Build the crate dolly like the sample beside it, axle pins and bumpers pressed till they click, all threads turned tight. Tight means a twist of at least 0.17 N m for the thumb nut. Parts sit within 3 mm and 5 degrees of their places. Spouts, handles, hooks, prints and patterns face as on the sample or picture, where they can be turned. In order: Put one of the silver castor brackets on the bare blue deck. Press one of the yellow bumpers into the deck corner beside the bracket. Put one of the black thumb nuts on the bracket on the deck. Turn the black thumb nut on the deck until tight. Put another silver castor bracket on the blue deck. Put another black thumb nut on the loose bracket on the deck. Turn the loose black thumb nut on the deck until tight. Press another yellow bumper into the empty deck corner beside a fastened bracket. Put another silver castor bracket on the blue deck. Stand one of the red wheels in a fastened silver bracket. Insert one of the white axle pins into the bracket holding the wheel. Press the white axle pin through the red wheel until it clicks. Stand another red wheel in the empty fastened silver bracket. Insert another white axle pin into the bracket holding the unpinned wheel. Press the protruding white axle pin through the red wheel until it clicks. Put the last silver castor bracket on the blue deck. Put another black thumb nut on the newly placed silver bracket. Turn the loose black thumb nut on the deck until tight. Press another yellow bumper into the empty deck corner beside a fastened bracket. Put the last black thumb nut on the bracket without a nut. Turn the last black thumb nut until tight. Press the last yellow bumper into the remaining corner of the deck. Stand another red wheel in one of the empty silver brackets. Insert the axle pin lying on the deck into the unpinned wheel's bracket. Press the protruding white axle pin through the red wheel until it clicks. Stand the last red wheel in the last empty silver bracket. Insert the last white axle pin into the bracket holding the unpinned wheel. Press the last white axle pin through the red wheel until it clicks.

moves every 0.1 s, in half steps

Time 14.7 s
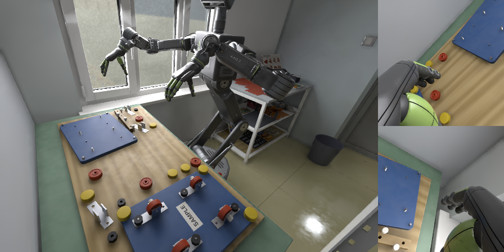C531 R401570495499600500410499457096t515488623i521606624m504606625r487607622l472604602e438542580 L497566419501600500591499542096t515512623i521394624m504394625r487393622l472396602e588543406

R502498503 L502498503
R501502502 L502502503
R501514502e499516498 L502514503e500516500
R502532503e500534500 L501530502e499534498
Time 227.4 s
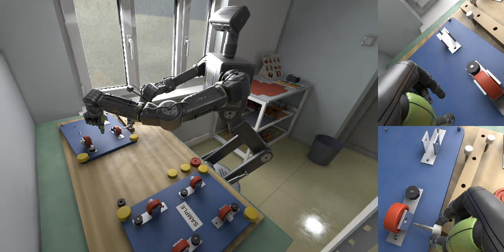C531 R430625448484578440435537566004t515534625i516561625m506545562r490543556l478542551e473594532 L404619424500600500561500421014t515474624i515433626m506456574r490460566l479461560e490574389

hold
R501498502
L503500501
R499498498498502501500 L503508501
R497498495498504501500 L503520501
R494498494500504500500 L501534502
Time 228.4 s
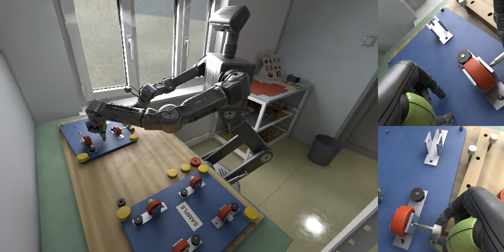C531 R428625446482578440437537568004t515534625i516561625m506545562r490543556l478542551e473594529 L404629424500600500561500421014t515474624i515433626m506456574r490460566l479461560e490579391

R495498496 L504518502
R494498494 L504518502
R491498494 L503522501i500499500
R492498495e495492496 L503524501
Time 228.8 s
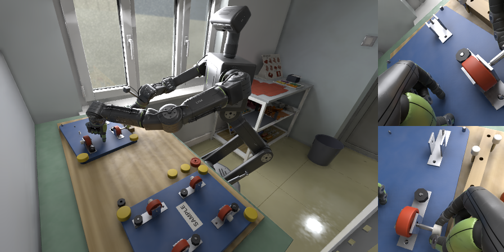C531 R427625444481578440437537568004t515534625i516561625m506545562r490543556l478542551e473593527 L404631424499600500561500421014t515474624i515434625m506456574r490460566l479461560e490579393

R493498497
Li500498500
Lt500498500
hold
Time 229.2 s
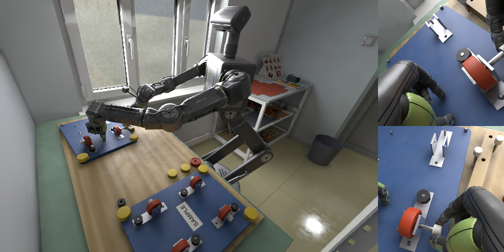C531 R426625443482578440437537568004t515534625i516561625m506545562r490543556l478542551e472592526 L403631424500600500561500421015t515475624i515434625m506456574r490460566l479461560e489579393

Lt500496500i500501500l500500499
Lt500491499i500507499m500500498r500500498l500500498
Lt501486497i502512497m500500497r500500497l501500497
R500500500 Lt501484496i502513496m500500497
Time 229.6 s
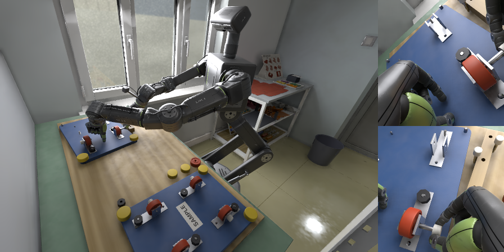C531 R426625443481578440437537568004t516534625i516561625m506545562r490543556l478542551e472592526 L404631423500600499561499421008t516473624i517443623m506456572r491460564l479461558e489579393

R498502501 Lt499500500i499493501m500500502r500500501l500500502
Lt499502501i498488503m500500502l500500502
Lm500500502
L504522502t499501501m500500501
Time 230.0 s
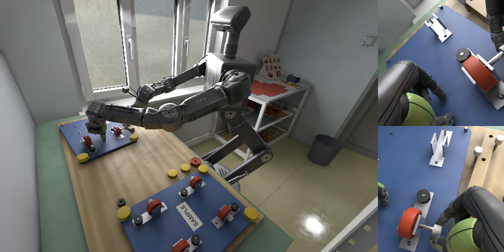C531 R426625443481578440437537568004t515534625i516561625m506545562r490543556l478542551e472592526 L403631424500600499561499421014t515475624i516436624m506456574r491460566l479461559e489579393

Li499496501
R499498498t502523491i504479492m500500502r500499501l501500501 Li499496501
R496498498t504536482i507466483 Li499496501
R494498494t506541476i508460476m500500501r500500501
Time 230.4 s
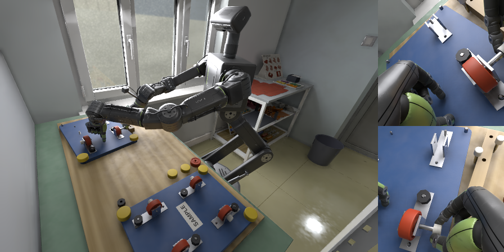C531 R425625443481578440437537568002t514536624i516561625m506545564r490542557l479542552e472592526 L403631424500600499561499421015t515475624i515435625m506456574r491460566l479461559e489579393

R493498493r500501500 Lt499499500i499495501
R490498492i509459475m500500499r500501499l500500499
R489500490t508538478 Lt500498500
R488500488 Li499494501
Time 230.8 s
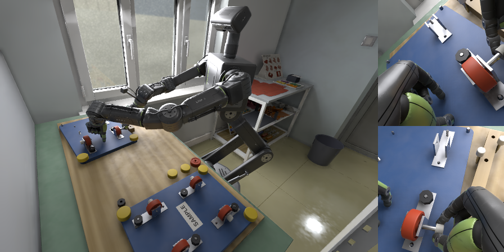C531 R425625442482578441437537568001t512538623i515562625m507545563r490543556l478542551e472591525 L404631424500600499561500421014t514475624i515434625m506456574r491460566l479461559e489579393

R487498489
R485500488
Rt509538478 Li500494502
R490500492
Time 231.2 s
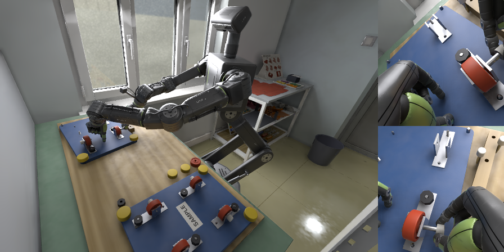C531 R424625442482579441437537569001t510538623i515562625m507545563r490543556l478542551e472591524 L404631424499600499561500421014t514474624i515434625m506456574r491460566l479461559e489579393

R496500498 Lt501498501
R499500498 Li499493501
Lt501498500
R496500498 Li499493501
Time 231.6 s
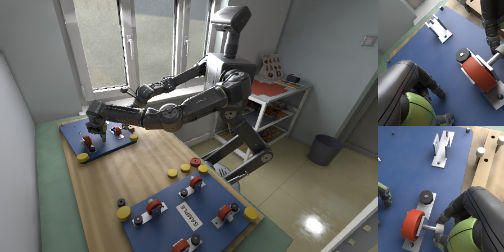C531 R425625442481578441437537568001t512538623i515562625m507545563r490543556l478542551e472592525 L404631424500600500561500421014t515474625i515433626m506456574r491460566l479461559e490579393

hold
Li499493501
R495500496
R493500493
R489500490
R485500488 Li499492500
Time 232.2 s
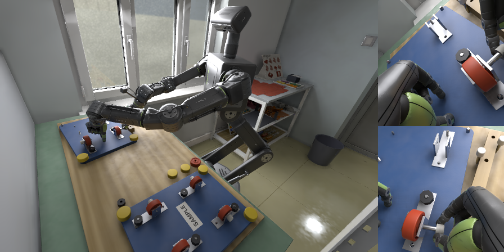C531 R424625442482579441437537569001t511538623i515562625m507545563r490543556l478542551e472591524 L404631424499600500561500421014t515474625i515433626m506456574r491460566l479461559e490579393

R483500484
R482500483
R483500484
Lt503498500i499497501
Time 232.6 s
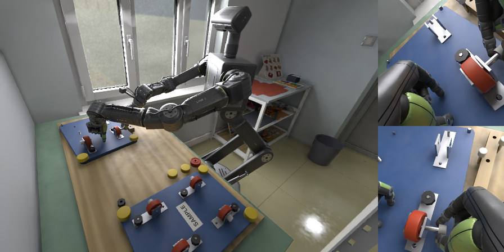C531 R424625441482579441438537569000t508539622i515562625m507545563r490543556l478542551e472591523 L404631424499600499561500421016t513474624i515429625m506456574r491460566l479461559e489579393

R488500488
R491500494 Lt504498500i500498501
R496502498 Li500498501
R501502502 Li500499500
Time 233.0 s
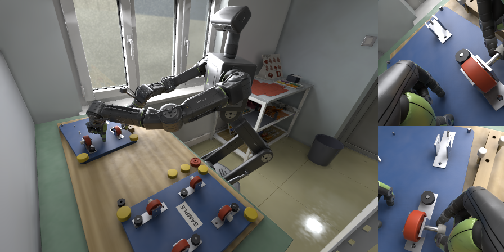C531 R424625442481578441437537569000t509539622i515563625m507545563r490543556l478542551e472591523 L404631424499600500561500421016t514475625i515431626m506457574r491460566l479461559e490579393

R501502502 Lt504497499
Li499499500
Li499500500
hold
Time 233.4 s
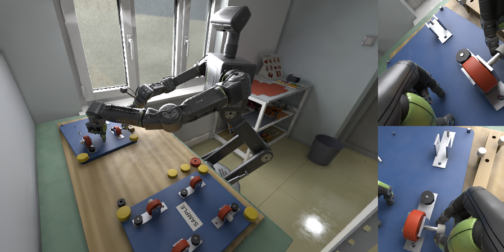C531 R424625442481578440437537568000t510538623i515563625m507545563r490543556l478542551e472592524 L403631424499600500561500421017t515475624i515431625m506457574r491460566l479461559e489579393

Li499500501
Rt505521492i504476491 L503518498t504495500
Rt499500500i500499500 L505506497i499501501
R500500500t500498500i500502500 L505490497t502496500i499500500
Rt501497500i500504500 L505470497499498498500t498501500
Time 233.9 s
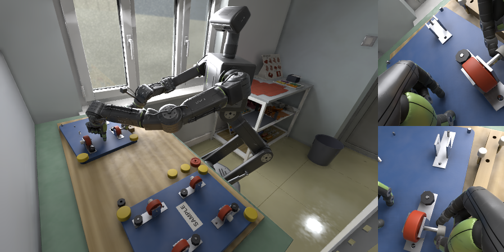C531 R424625442482578440437537568004t508535623i515564626m507545563r490543556l478542551e473592525 L404631424500600500561500421012t518471624i514431626m506457574r491460566l479461559e490579392

R503500501t503488500i500510500m500500502r500499502l500499501 L510448494500496500500t497503500i500501499
Rt506473500i500522499m500500504r500500504l501497503 L520438487500490500500
R504492502t505468501i500526500m500500506r500499505l500498505 L535442476500484500500i500501500e528486443
R504482502t503478501i500517500m500500506r500499503l500499503 L547448466500478500500e542486430
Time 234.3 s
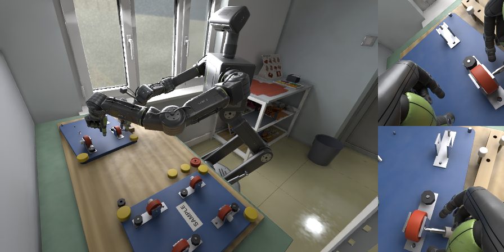C531 R424625442482578440437537568039t513511624i515585626m507545567r490543560l479539554e472592525 L408619420500600500566500425014t516473624i515432625m506457574r491460566l479461559e494577383

R501472502t501491500m500500505r500497504l500500502 L557456456500472500500
R501466502501496502500m500499505l501500502e488478500 L568462447499468498500
R498464501504490502500t501500500r500499503 L572464442499464498500
R497468502507484503500r500500502l500500502 L574464441500462500500
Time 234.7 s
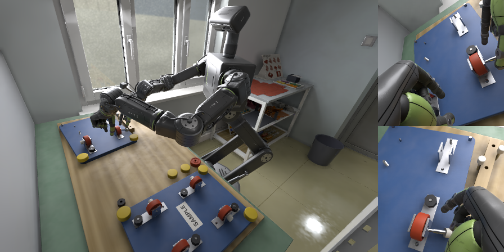C531 R424618442483579441434536566050t515502624i515592626m507544573r490540564l479539557e470588525 L421611408500600499582499443014t515474624i515433626m506457574r491460566l479461559e509574366

R497476502510478505500r500500502l500500502 L575466442502462499500
R497486499511472507500 L575466442502462499500
R496492498512468509500l500500502 L575466442500462500500
R494496499514466508500 L574466441499464498500
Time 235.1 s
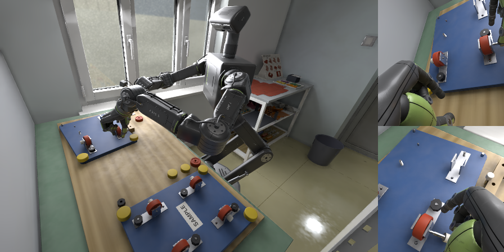C531 R423615441490583445421527555050t515502624i515592626m507544574r490540566l479539559e469584527 L437604395500600500595500469014t515474624i515433626m506457574r491460566l479461559e527570354

R494498499514466508500 L570466446499466498500
R494498499514468508500 L562472452502470499500
R496498500514468508500 L550478463502476499500
R497498499514466508500e491478508 L536482471499482498500
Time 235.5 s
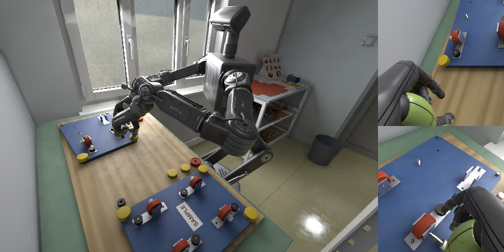C531 R422616441498589454408516535050t515502624i515592626m507544574r490540566l478539560e467582528 L451598384500600500600500492014t515474624i515433626m506457574r491460566l479461559e542564348

R496498498514466508500 L523488484499488498500
R494498499512466509500 L510492494
R496498498512466509500
R496500498514466508500
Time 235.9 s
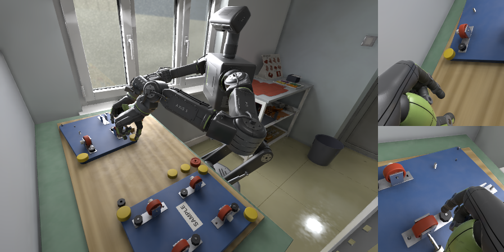C531 R421616440503593464401508512050t515502624i515592626m507544574r490540566l478539560e466578529 L453597381501600500600499497014t515474624i515433626m506457574r491460566l479461559e545562347

R496498498515466509500
R498496497515466509500
R498498497514468508500 L502498503
R498498497512468509500
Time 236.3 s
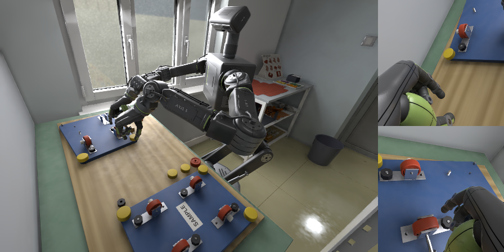C531 R420616440505597476401502487050t515502624i515592626m507544574r490540566l478539560e465575529 L453597382501600500600499497014t515474624i515433626m506457574r491460566l479461559e545562347

R498498497512466509500
R496498498514466508500
R498498497514466508500e496480493
R498498497514466508500
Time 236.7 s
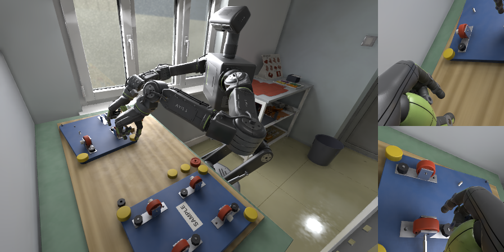C531 R420617439504599486406499465050t515502624i515592626m507544574r490540566l478539560e464572528 L453597382501600500600499497014t515474624i515433626m506457574r491460566l479461559e545562347

R499498498512470509500
R499500498511474507500
R499498498509478506500
R502496499507482503500
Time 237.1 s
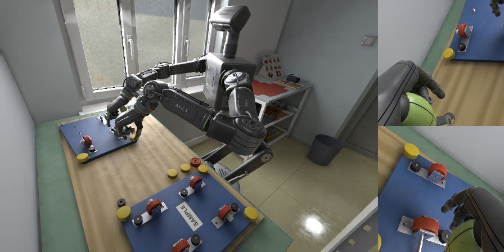C531 R419617438500600497417498444050t515502624i515592626m507544574r490540566l478539560e464570527 L453597382501600500600499497014t515474624i515433626m506457574r491460566l479461559e545562347

R501498502504490502500
R501498502501496502500
hold
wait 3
R504496502
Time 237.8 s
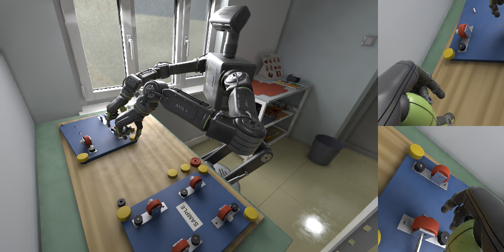C531 R419617438499600499420498440050t515502624i515592626m507544574r490540566l478539560e464569527 L453597382501600500600499497014t515474624i515433626m506457574r491460566l479461559e545562347

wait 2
R502498503
hold
R500498504t500506500i500496500
R496498517500502500500t500512500i500490500
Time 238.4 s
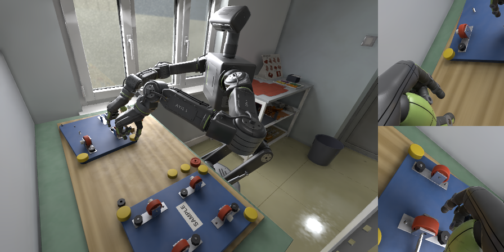C531 R419617439499600499420498440049t515504624i515591626m507544574r490540566l478539560e464569527 L453597382501600500600499497014t515474624i515433626m506457574r491460566l479461559e545562347

R490498534t500512500i500490500
R484498550503504501500t500511500i500490500
R480498559504506502500t500509500i500489500
R478498563508508505500t500509500i500489500e498490534
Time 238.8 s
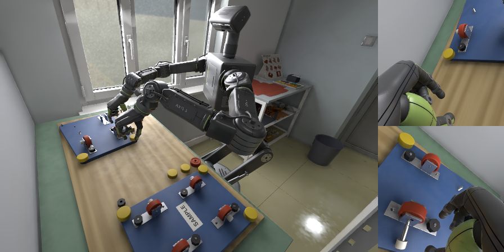C531 R415617448498600501418499442028t515518625i515577626m507544574r490540566l478539560e464570534 L453597382501600500600499497014t515474624i515433626m506457574r491460566l479461559e545562347

R479498562513508506500t500503499i500494499l501500499e497486525
R484498550521508511500t501518496i502480495m500500498r500501498l501500498e498484513
R489496535526508515500t500502499i500494499m499500500r500501500l501500500
R492498526529506517500t501514497i502485496m500500498r500501499l500500499
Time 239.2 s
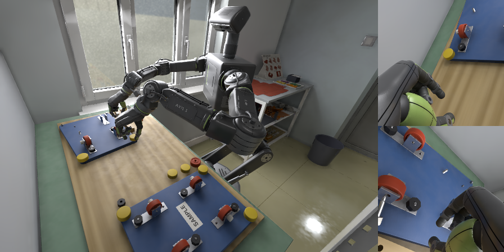C531 R411617459491598515415500447006t516531622i516560623m506544573r490540565l479539559e463566538 L453597382501600500600499497014t515474624i515433626m506457574r491460566l479461559e545562347

R495500519530506519500t499493502i499509502m500500502r500500501l500500501
R496500517530506519500
R494500518532506518500
R494500518532508518500
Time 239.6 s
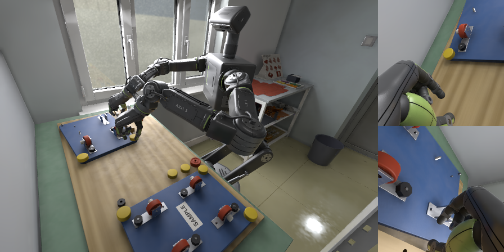C531 R409617464479590538413500451016t515525624i515568625m506544575r490540566l479539560e463564532 L453597382501600500600499497014t515474624i515433626m506457574r491460566l479461559e545562347

R497500518532508518500
R495500519532506518500
R495502519532506518500e504494460
R495502519530506519500
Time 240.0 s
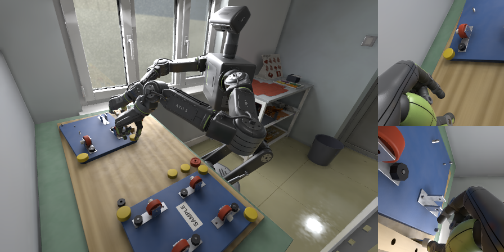C531 R407617469470575559410499456018t515524624i515569625m506544575r490540566l479539560e463563524 L453597382501600500600499497014t515474624i515433626m506457574r491460566l479461559e545562347

R494502518530506519500
R495502515528506516500
R497500514524504513500
R498500513519504512500
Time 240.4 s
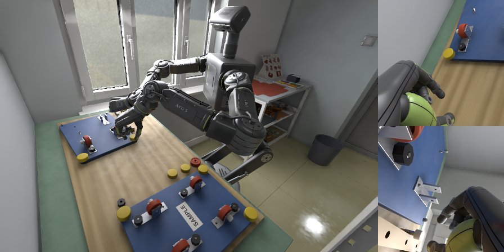C531 R405617472465557574409496459018t515524624i515569625m506544575r490540566l479539560e465564516 L453597382501600500600499497014t515474624i515433626m506457574r491460566l479461559e545562347

R499500510512502509500
hold
R502498503501500502500
hold
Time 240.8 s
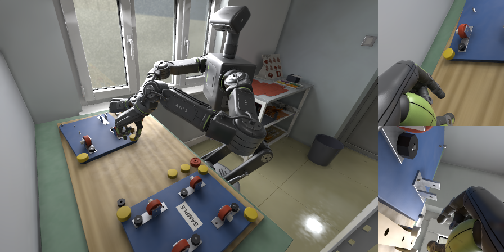C531 R405617473463551578409495460018t515524624i515569625m506544575r490540566l479539560e465565515 L453597382501600500600499497014t515474624i515433626m506457574r491460566l479461559e545562347

hold
R499506506501500497500e502516499
R496514512e502526503
R491522520500502496500e504530510
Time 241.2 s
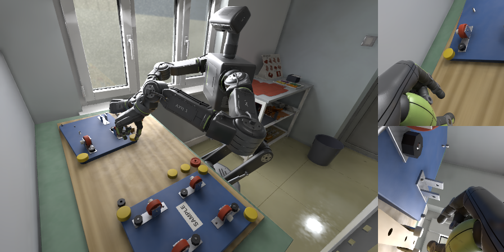C531 R405619474464551578408496460018t515524624i515569625m506544575r490540566l479539560e465568516 L453597382501600500600499497014t515474624i515433626m506457574r491460566l479461559e545562347

R490526522
R492528521499500498500
R494524520499500498500
R496518517
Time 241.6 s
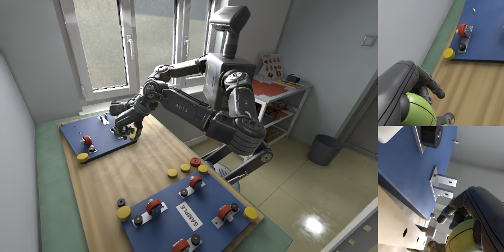C531 R402625478466552578408498461018t515524624i515569625m506544575r490540566l479539560e466572518 L453597382501600500600499497014t515474624i515433626m506457574r491460566l479461559e545562347

R497512511
R499506506
hold
hold
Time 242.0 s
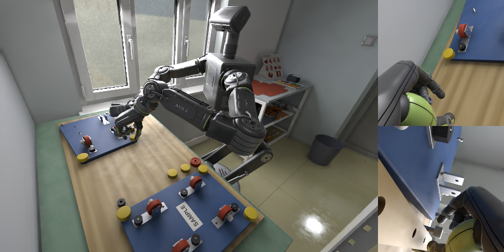C531 R402627480466552578408498461018t515524624i515569625m506544575r490540566l479539560e466573519 L453597382501600500600499497014t515474624i515433626m506457574r491460566l479461559e545562347

Rt501506500i500496500
hold
Rt500506500i500496500
Rt500505500i500496500
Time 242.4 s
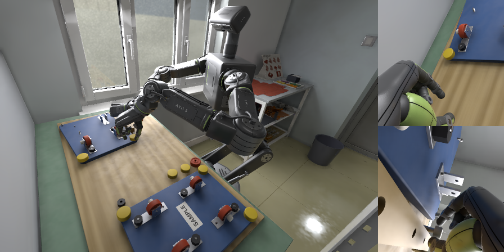C531 R402627480466552578408498461010t515529624i515565625m506544575r490540566l479539560e466573519 L453597382501600500600499497014t515474624i515433626m506457574r491460566l479461559e545562347

Rt500504500i500496500
Rt500504500i500496500
Rt500504500i500495500
Rt500503499i500497499m500500499
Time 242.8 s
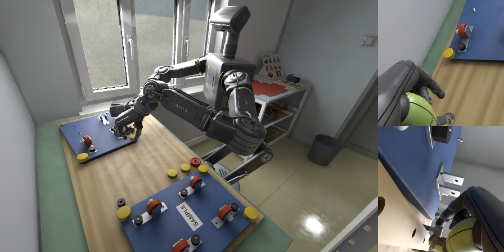C531 R402627479466552578408498461005t515533625i515562626m506544575r490540566l479539560e466573519 L453597382501600500600499497014t515474624i515433626m506457574r491460566l479461559e545562347

Rt500507498i501493498m500500497r500500498l500500498
Rt501511496i502489496r500500497
Rm500500497l501500497
Rt501512496i502489496m500500497r500500497
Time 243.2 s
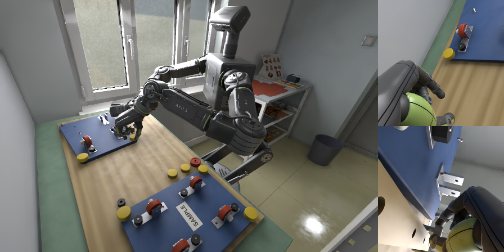C531 R402627480466552578408498461004t515534624i516561625m506544571r491540563l479539557e466573519 L453597382501600500600499497014t515474624i515433626m506457574r491460566l479461559e545562347

Rm500500497r500500497l501500497
Rm500500497
Rm500500497r499500497l500500498
R502496503m500500497l500500498 L499498503
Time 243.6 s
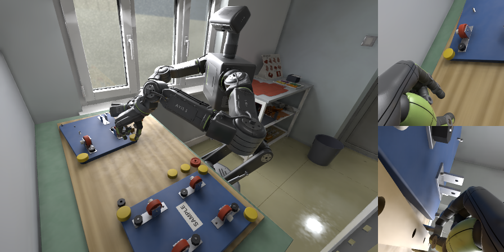C531 R402627480466552578408498461004t515534624i516561625m507544568r491540560l479539554e466573519 L453597382501600500600499497014t515474624i515433626m506457574r491460566l479461559e545562347

R502486503m500500497r500501497l500500498 L490504511503498501500
R501474502 L479510520508498502500
R501464502m500500497l500501499 L466518528514496501500
R503456501 L454524535517494501500
